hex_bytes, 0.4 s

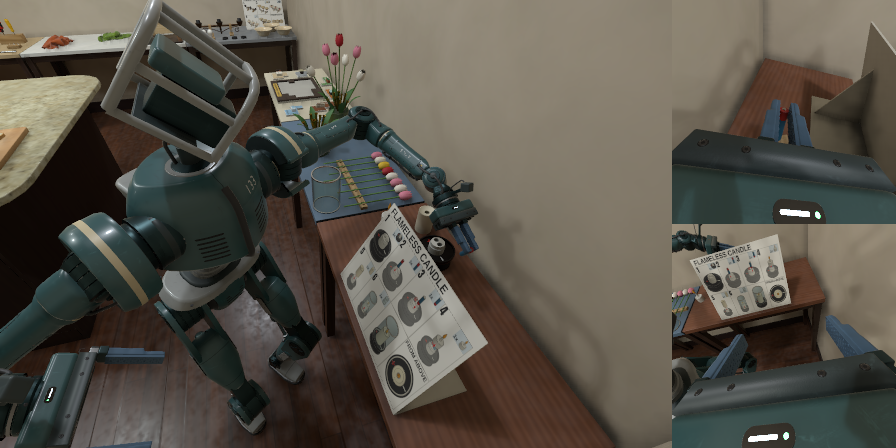R -259 481 159, 85 47 21, 25 -2 -97, 110. L 350 603 563, 34 42 -84, -93 6 -35, 13. Base. Camera 817, 0 68 73, 100 -1 0

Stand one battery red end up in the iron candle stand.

80080080080080080000072E78C6A6A748F275FFFD800800800
